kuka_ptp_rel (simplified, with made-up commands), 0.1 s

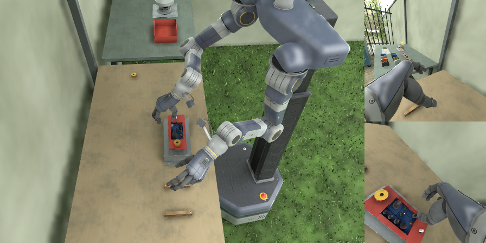R joints 5 51 -73 91 14 -91 68, 483 53 138, 1 0 -100, 100 3 1, 41, tips 15 19 124, 24 75 125, 6 75 126, -10 41 65, -22 40 59. L joints 31 1 -5 119 -2 -51 51, 501 380 222, 74 -13 -66, -39 -88 -27, 85, tips 15 4 125, 24 -97 125, 6 -97 125, -10 -40 66, -21 -39 59. Torso joints 684. Base. Camera 572 900 1154, -12 -62 -77, -98 20 -1

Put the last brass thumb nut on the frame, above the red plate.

R: PTP_REL {A1 6.00, A2 -0.72, A3 -1.02, A4 2.26, A5 1.07, A6 1.73, A7 -4.02}
R: GRIP(40.9)
R: SET_little({little_x 0.9, little_y -1.0, little_z 0.8})
L: PTP_REL {A1 -0.04, A2 0.11, A3 -0.04, A4 0.08, A5 -0.08, A6 -0.19, A7 0.07}
